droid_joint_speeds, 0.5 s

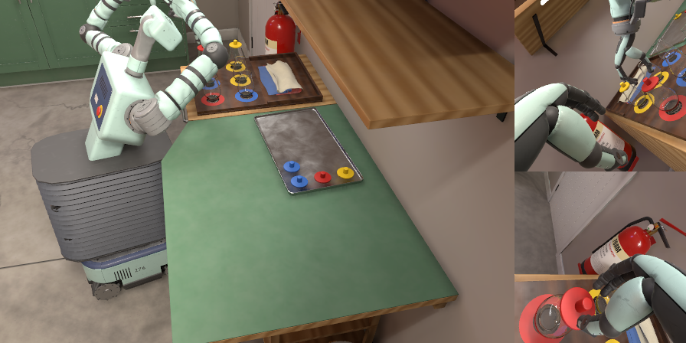R joints 143 18 -61 81 113 -111 101, 493 196 158, 0 0 -100, 87 49 0, 37, tips 13 15 104, 18 64 106, 3 64 105. L joints 145 143 -70 117 163 -89 10, 395 388 222, 34 -25 -91, -73 53 -42, 52, tips 13 -7 105, 18 -71 106, 4 -72 106. Torso joints 29. Base. Camera 3 -1502 943, 30 70 -65, 92 -40 0

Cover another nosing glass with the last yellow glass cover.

[-0.15, 0.44, 0.09, 0.40, 0.16, -0.11, 0.00, 0.54, 0.000, 0.000, 0.000, 0.000, 0.000, 0.000, 0.000, 0.000, 0.000, 0.00, 0.01, -0.03, 0.01, -0.01, 0.01, -0.02, 0.36, 0.000, 0.000, 0.000, 0.000, 0.000, 0.000, 0.000, 0.000, 0.000, 0.004, 0.000, 0.000, 0.000]
